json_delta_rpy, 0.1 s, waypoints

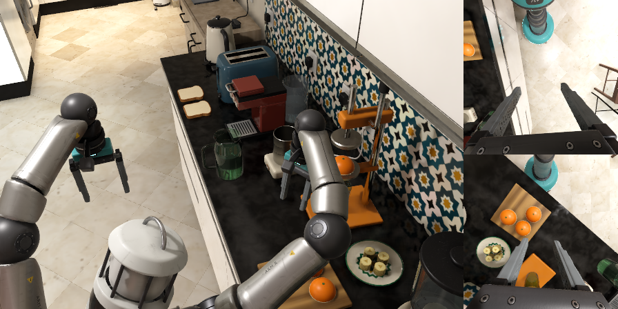R 276 -448 248, -4 15 -99, 84 54 5, 50. L 339 -1 366, 0 0 -100, 0 100 0, 80. Camera -444 -113 1060, 75 -19 -64, -28 -96 -5

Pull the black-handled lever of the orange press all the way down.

{"right": {"position": {"x": -2.6, "y": -73.1, "z": -59.3}, "rotation": {"roll": 0.4, "pitch": -0.3, "yaw": -27.9}}, "left": {"position": {"x": 0.0, "y": -0.1, "z": 0.1}}}
